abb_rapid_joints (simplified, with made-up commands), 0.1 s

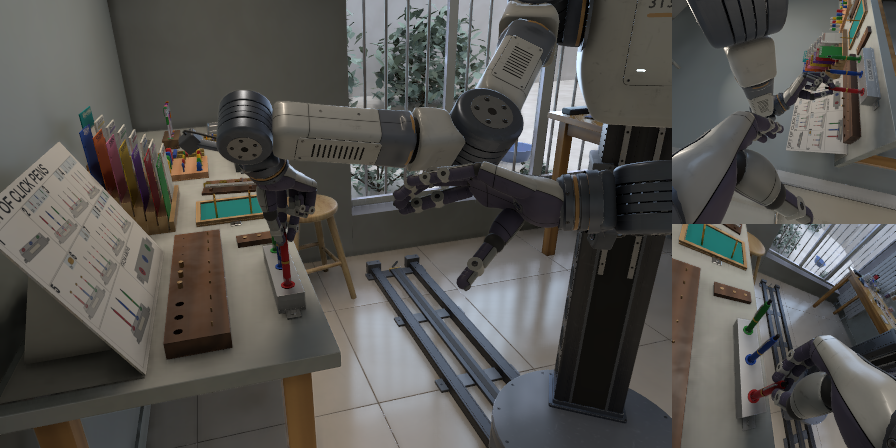R joints 62 6 66 62 -88 -114 109, 443 -563 129, 0 0 -100, -100 -3 0, 4, tips 15 38 124, 24 58 125, 6 55 125, -10 42 56, -22 41 51. L joints 53 -6 -61 63 108 -32 -110, 563 -299 208, 48 -71 -52, 51 71 -49, 96, tips 15 12 123, 21 -106 124, 4 -106 125, -13 -107 122, -28 -104 102. Torso joints 717. Base. Camera 1085 -207 453, -85 -35 -39, -36 93 -4
T_ROB_R: MoveAbsJ [62.4,6.2,65.7,62.1,-87.9,-114.1,108.7], v10, fine, tool0;
T_ROB_R: g_MoveTo 3.9;
T_ROB_R: Set_thumb [14.9,37.6,123.9];
T_ROB_R: Set_index [24.1,57.9,124.9];
T_ROB_R: Set_middle [6.2,55.0,125.1];
T_ROB_R: Set_ring [-10.2,42.4,56.3];
T_ROB_R: Set_little [-21.7,41.2,51.2];
T_ROB_L: MoveAbsJ [53.4,-6.2,-61.4,62.8,108.0,-32.4,-110.4], v10, fine, tool0;
T_ROB_L: g_MoveTo 96.0;
T_ROB_L: Set_thumb [15.1,12.0,123.1];
T_ROB_L: Set_index [21.1,-105.7,124.2];
T_ROB_L: Set_middle [4.0,-106.2,125.3];
T_ROB_L: Set_ring [-12.5,-106.9,121.5];
T_ROB_L: Set_little [-28.1,-104.4,102.2];
Set_torso [717.5];
Set_base [0.0,0.0,0.0];

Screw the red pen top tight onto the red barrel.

T_ROB_R: MoveAbsJ [63.1,5.0,67.1,63.2,-90.1,-111.8,106.2], v60, fine, tool0;
T_ROB_R: g_MoveTo 7.8;
T_ROB_R: Set_thumb [14.9,34.6,123.9];
T_ROB_R: Set_index [24.1,60.9,124.9];
T_ROB_R: Set_middle [6.2,58.0,125.1];
T_ROB_R: Set_ring [-10.3,41.0,56.2];
T_ROB_R: Set_little [-21.3,41.2,51.2];
T_ROB_L: MoveAbsJ [53.4,-6.3,-61.4,62.7,108.0,-32.4,-110.3], v10, fine, tool0;
Set_torso [716.6];
Set_base [0.0,0.1,0.0];
